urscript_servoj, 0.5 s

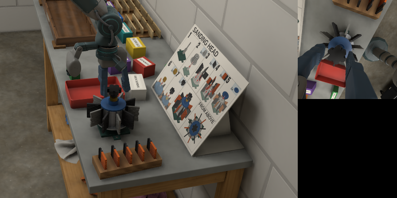R joints 4 42 94 0 44 -99, 624 -46 149, 0 0 -100, -100 -9 0, 60. Torso joints 281. Camera 291 -1296 993, 30 78 -55, 95 -31 8
servoj([0.0761, 0.7364, 1.6340, -0.0064, 0.7667, -1.7293])
rq_move(85)
set_torso([0.281])

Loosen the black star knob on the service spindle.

servoj([0.0330, 0.7632, 1.5804, 0.0009, 0.7957, -0.5238])
